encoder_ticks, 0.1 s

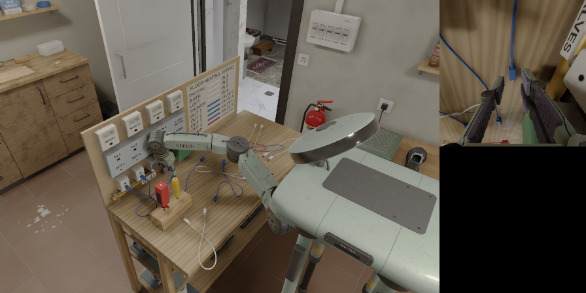R joints 29 101 -92 67 88 -100 120, 862 -5 861, 3 -26 -97, 99 13 0, 27. Torso joints 589. Base. Camera -45 738 1919, 49 -62 -62, -78 -63 1
2375,3200,1001,2814,3050,906,3411,27,589,0,0,2048

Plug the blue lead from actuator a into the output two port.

2379,3190,998,2823,3042,915,3406,27,589,0,0,2048
